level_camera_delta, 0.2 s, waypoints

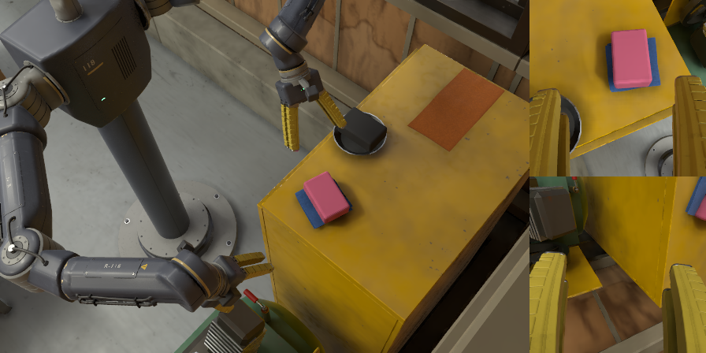R -118 1095 377, 31 91 29, 73 -42 54, 93. L 45 1072 716, 28 80 -53, -88 0 -48, 100. Camera 1237, -6 87 50, 100 7 0

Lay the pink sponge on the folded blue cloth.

done
